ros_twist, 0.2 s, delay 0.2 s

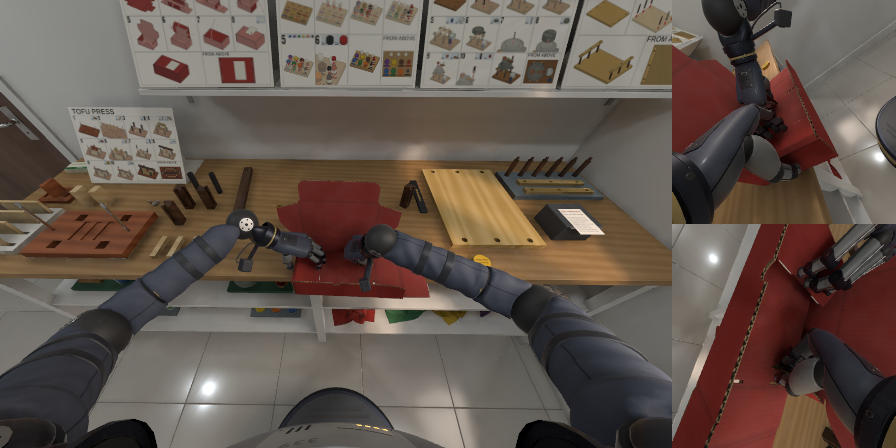R 516 -87 859, 22 -42 -88, 43 85 -30, 0, tips 14 35 124, 21 48 125, 3 47 122, -12 45 119, -26 50 108. L 480 89 891, 1 -16 -99, -4 99 -16, 60, tips 16 -10 125, 21 -82 125, 4 -89 125, -12 -82 121, -28 -90 109. Base. Head 0 48. Camera 125 1 1471, 67 0 -74, 0 -100 0

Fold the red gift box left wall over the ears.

right_twist: {linear: {x: 0.000, y: 0.000, z: 0.000}, angular: {x: 0.00, y: 0.00, z: 0.00}}
right_gripper: {position: 0.000}
right_thumb: {thumb_x: 0.000, thumb_y: 0.000, thumb_z: 0.000}
right_index: {index_x: 0.000, index_y: 0.000, index_z: 0.000}
right_middle: {middle_x: 0.000, middle_y: 0.000, middle_z: 0.000}
right_ring: {ring_x: 0.000, ring_y: 0.000, ring_z: 0.000}
right_little: {little_x: 0.000, little_y: 0.000, little_z: 0.000}
left_twist: {linear: {x: 0.000, y: 0.011, z: -0.027}, angular: {x: 0.21, y: -0.01, z: -0.04}}
left_gripper: {position: 0.046}
left_thumb: {thumb_x: 0.000, thumb_y: -0.009, thumb_z: -0.005}
left_index: {index_x: -0.001, index_y: 0.012, index_z: 0.000}
left_middle: {middle_x: 0.000, middle_y: 0.007, middle_z: 0.000}
left_ring: {ring_x: 0.000, ring_y: 0.000, ring_z: 0.000}
left_little: {little_x: 0.000, little_y: 0.000, little_z: 0.000}
cmd_vel: {linear: {x: 0.000, y: 0.000}, angular: {z: 0.00}}
head: {pan: 0.00, tilt: 0.00}
